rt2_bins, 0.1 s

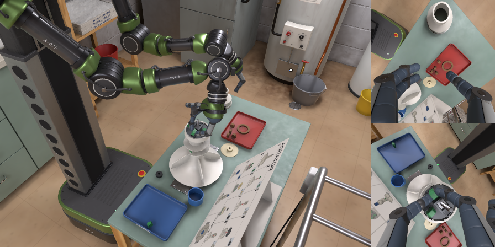R 564 -35 986, -40 -13 -91, -76 59 25, 50, tips 0 -9 144, 12 11 146, -12 104 128. L 579 278 943, 0 0 -100, 88 48 0, 51, tips 0 34 146, 12 -33 146, -12 -33 146. Base. Camera 814 -680 1722, -29 64 -71, 91 41 0

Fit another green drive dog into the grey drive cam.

0 129 129 128 128 128 128 185 128 128 128 128 128 128 128 128 128 128 128 128 128 128 128 152 128 128 128 128 128 128 128 128 128 128 128 128
